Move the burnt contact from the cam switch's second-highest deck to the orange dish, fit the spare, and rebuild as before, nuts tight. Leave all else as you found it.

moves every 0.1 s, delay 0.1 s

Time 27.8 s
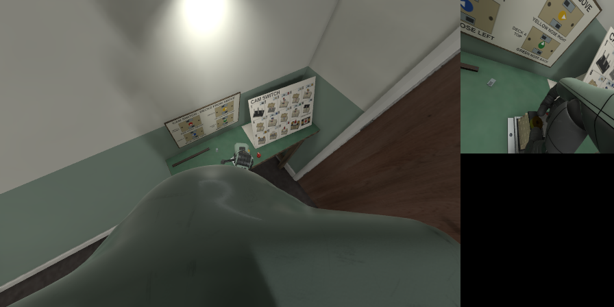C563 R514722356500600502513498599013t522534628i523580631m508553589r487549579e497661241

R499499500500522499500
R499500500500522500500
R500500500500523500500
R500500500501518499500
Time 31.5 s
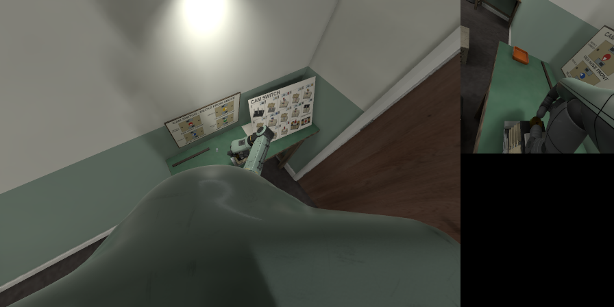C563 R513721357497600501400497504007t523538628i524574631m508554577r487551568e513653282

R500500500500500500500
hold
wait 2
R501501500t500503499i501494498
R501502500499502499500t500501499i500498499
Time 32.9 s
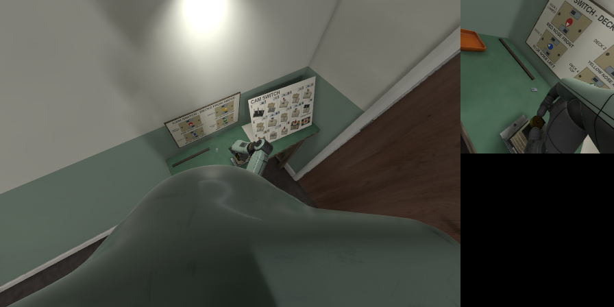C563 R514722357498600501427498568014t522533629i523578631m508554576r487551568e506660262

R500500498501534500500i500501500m500498508r500499506
R500499499501531499500m500498509r500499506
R500499500501529499500m500500507r500499506
R499500499501526500500m500501505r500499506
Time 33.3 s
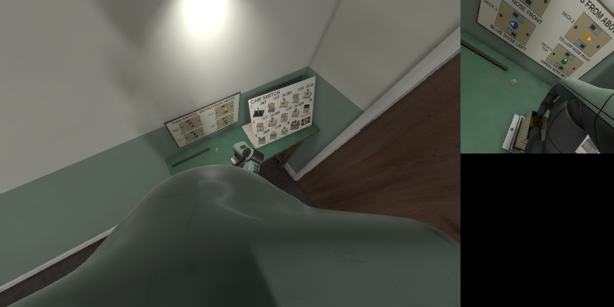C563 R514722357499600502471498596013t522534628i523580631m508551584r487550573e499661248

R499500499501524500500t500499500r500499504
R500500499500523499500
R500500499500523499500r500500501
R500500500501523500500r500500501
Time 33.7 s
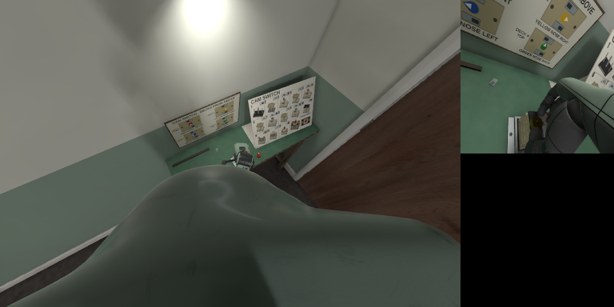C563 R514722356500600502509498600014t522533628i523580631m508552589r487549579e497661241

R499499500501522500500
R499500499500522500500
R499500499499523500500
R500500500500518499500
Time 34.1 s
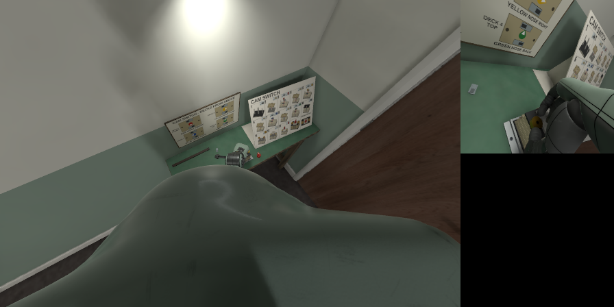C563 R514721356501600503542497590014t522533628i523580631m508552589r487549580e498661239

R500500501500509499500
hold
hold
hold
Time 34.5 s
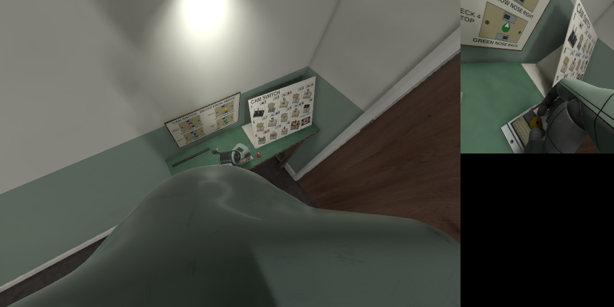C563 R514721356502600502558497582014t522533628i523580631m508552589r487549580e498661241

hold
R500500500500499500500t500501500i500498500
Rt500505500i501495500
R500500500500499500500i501495500
R500500500500498500500i501495500
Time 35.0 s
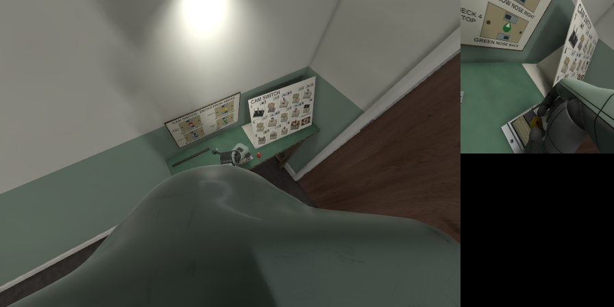C563 R514721356502600502557497582012t522534629i523578631m508552589r487549580e498661241

R500500500500491500500t500498500i500499500
R500500500500484500500t500500499i500497498m500500499r500500499
R501500500500480500500t500503498i500495497m500500496r500500496
R501500500500478500500t500505498i501493497
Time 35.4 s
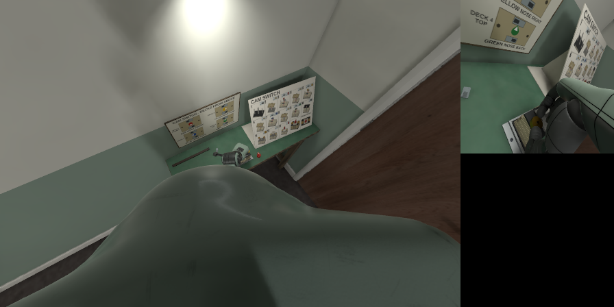C563 R514721356502600502545497589010t522535629i524575631m508552589r487549580e498661240

R500500500500478500500t500502499i500497499m500500496r500500496
R500501500500478501500t500502500i500496499m500500496r500500497
R500501500500477501500t500503500i501496499m500500496r500500497
R500501500500476500500t500503499i501495498m500500497r500501497
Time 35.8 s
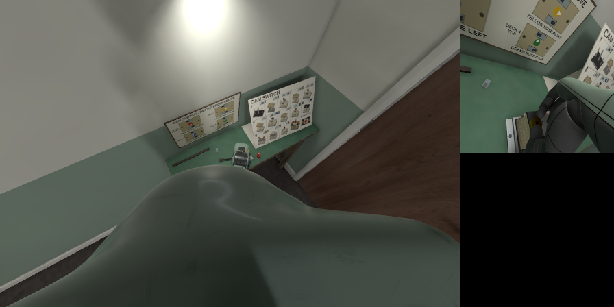C563 R514721357500600503512497599008t522537628i524574630m508553583r487549575e497661240

R499502500500476500500t500504499m500501497r500501497
R499502500500475500500
R500502500500473500500i501494498r500501498
R500502500499471500500t500505499m500500499
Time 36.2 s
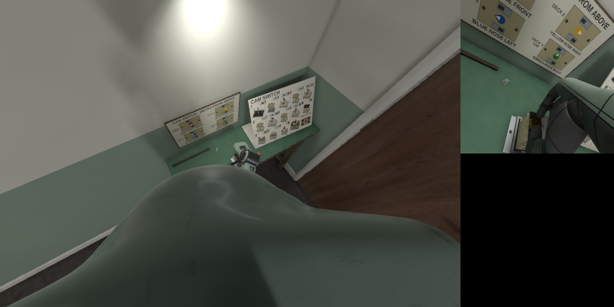C563 R514721357499600503475497597008t522537628i524574630m508553579r487550571e498661246

R499502500499468500500
R499502500499465500500t500505498i501492497m500500498r500501498
R499502500499463500500
R499502500499462500500
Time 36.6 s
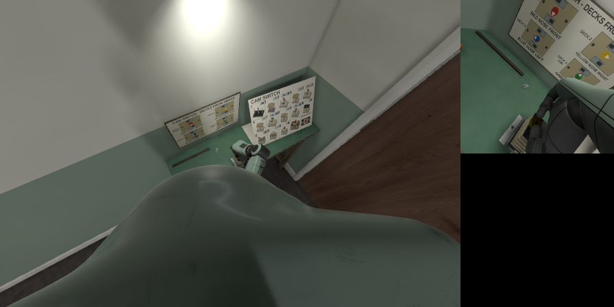C563 R514721357498600503432497573007t523537628i524574631m508553578r487551569e504660259

R499502499499461500500
R500502499498464500500m500501499
R500502499498470500500
R500502499499478499500
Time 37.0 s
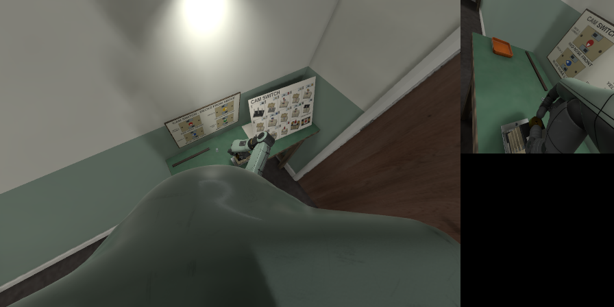C563 R513721358497600502403497524008t523537628i524574631m508554577r487551568e512656276

hold
R501502499499498500500
hold
R501502499499500499500
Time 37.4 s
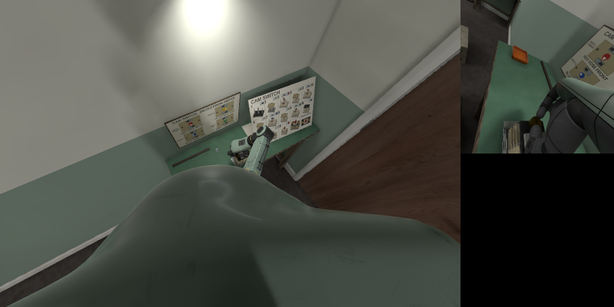C563 R513721358497600501400497505008t523537628i524574631m508555576r487551568e513653282

hold
hold
R500500500500500500500
hold
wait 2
